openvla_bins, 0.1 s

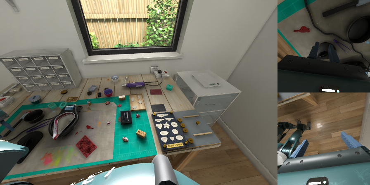R 497 216 258, 0 78 63, 99 -7 9, 110. L -659 195 489, 1 78 63, 46 -56 69, 33. Base. Head 11 40. Camera 545, 0 -77 -64

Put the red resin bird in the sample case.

128 128 128 128 128 128 255 125 131 126 128 105 110 76 128 128 128 128 128
